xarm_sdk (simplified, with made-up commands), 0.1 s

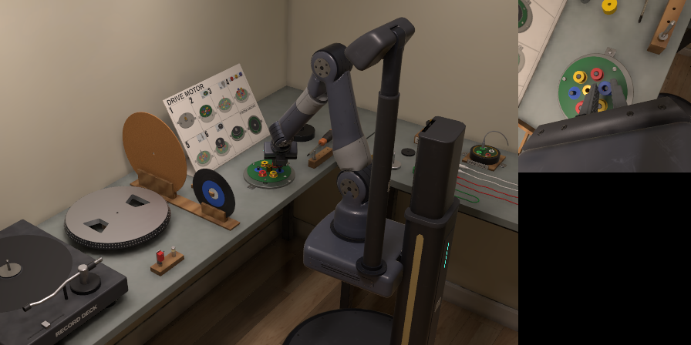R 432 -152 57, 32 -49 -81, -84 -54 0, 24. Base. Camera -624 1637 1261, 46 -72 -51, -84 -54 0
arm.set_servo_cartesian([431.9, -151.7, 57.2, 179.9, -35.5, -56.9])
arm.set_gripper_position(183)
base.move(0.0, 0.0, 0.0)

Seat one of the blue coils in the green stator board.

arm.set_servo_cartesian([431.6, -151.7, 56.6, 179.9, -35.6, -57.0])
arm.set_gripper_position(123)
